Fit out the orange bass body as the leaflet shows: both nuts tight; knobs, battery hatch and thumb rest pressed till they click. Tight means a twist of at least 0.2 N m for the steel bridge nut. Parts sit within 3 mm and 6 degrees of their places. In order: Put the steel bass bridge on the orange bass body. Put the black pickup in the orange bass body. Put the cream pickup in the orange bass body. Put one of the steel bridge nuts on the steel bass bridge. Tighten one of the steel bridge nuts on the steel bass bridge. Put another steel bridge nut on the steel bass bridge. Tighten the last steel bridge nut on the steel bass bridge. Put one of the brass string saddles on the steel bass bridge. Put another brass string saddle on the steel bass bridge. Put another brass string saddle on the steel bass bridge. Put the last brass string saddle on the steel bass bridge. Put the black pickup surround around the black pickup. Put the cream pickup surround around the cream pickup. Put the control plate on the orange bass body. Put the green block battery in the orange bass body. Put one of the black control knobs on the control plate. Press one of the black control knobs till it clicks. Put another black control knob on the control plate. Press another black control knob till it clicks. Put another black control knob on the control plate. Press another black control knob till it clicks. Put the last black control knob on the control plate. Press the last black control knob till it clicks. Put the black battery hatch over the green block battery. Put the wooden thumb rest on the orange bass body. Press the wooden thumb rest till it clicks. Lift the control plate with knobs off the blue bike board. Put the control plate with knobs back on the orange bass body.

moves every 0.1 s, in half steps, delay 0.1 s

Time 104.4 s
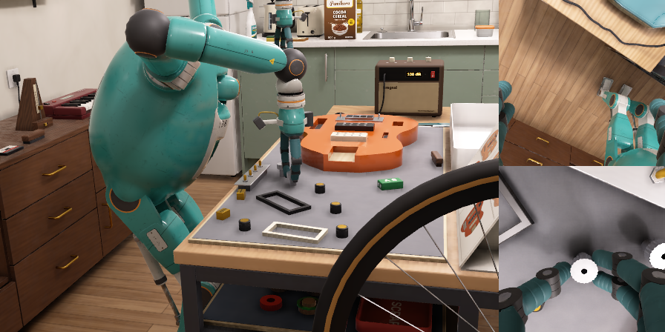C517 R519607586500600500489500599019t500481646i512518648m488516647e450527567 L528569807500600500520500402126t500575645i512426647m488426647e456507828

Rt500509497i500493498m500497499
Rt500514495i500490497m500494498
Rm500493497
Rt500511496i500490497
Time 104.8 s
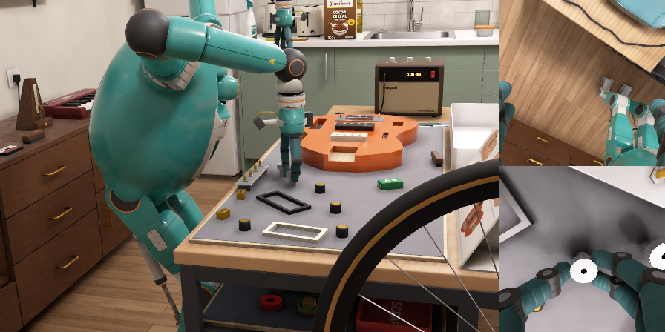C517 R519607586500600500489500599016t500483646i512517647m488516647e450527567 L528569807500600500520500402126t500575645i512426647m488426647e456507828

Ri500489496
hold
hold
R504482509
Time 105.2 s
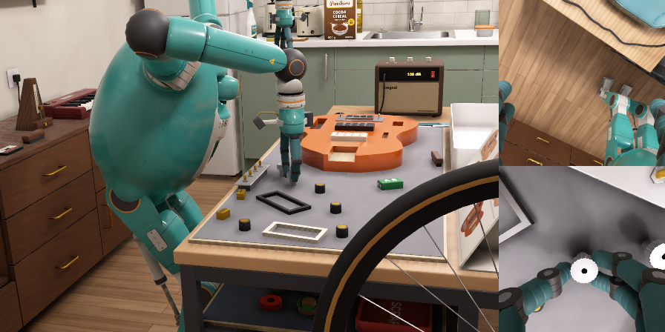C517 R519607586500600500489500599016t500483646i512517647m488515646e450527567 L528569807500600500520500402126t500575645i512426647m488426647e456507828

R513462522500498500500
R529452549500492500500
R545452576500482500500
R557456594500468500500t500512495i500489496m500493497
